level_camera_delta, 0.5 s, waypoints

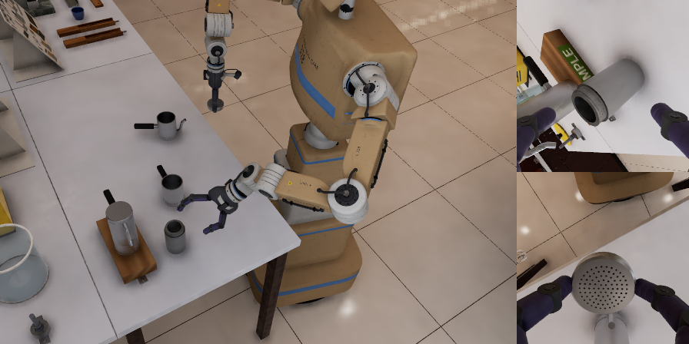R -76 1059 1281, 0 100 0, 1 0 -100, 53, tips 0 -35 146, 0 35 146. L -105 1087 787, -71 69 -11, 70 68 -24, 88, tips 0 53 146, 0 -52 147. Base. Camera 1965, 5 74 67, 100 -7 0

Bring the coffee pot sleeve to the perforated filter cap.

R500500500500500500485t500518496i500472493 L518515506415551503501t500500500i500499500 B500500500
